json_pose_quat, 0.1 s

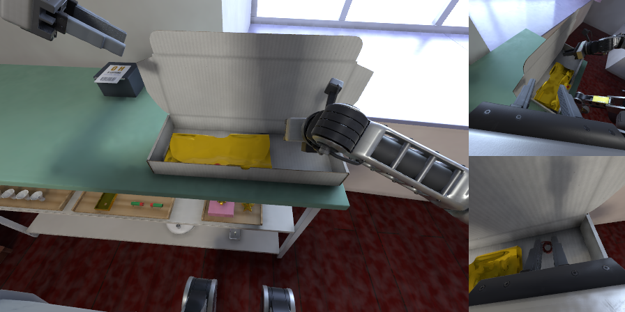R 500 -123 55, 71 2 -71, 2 -100 0, 20. L 464 249 271, 31 -72 -62, -92 -40 0, 46. Base. Camera 116 8 405, 63 7 -77, 10 -99 0
{"right": {"position": [0.500, -0.123, 0.055], "rotation": [0.004, -0.924, -0.011, -0.382], "gripper": 0.020}, "left": {"position": [0.464, 0.249, 0.271], "rotation": [0.239, 0.751, -0.495, 0.366], "gripper": 0.046}, "base": [0.000, 0.000, 0.000]}

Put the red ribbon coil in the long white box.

{"right": {"position": [0.506, -0.124, 0.027], "rotation": [0.004, -0.924, -0.013, -0.382], "gripper": 0.016}, "left": {"rotation": [0.238, 0.752, -0.494, 0.366]}}
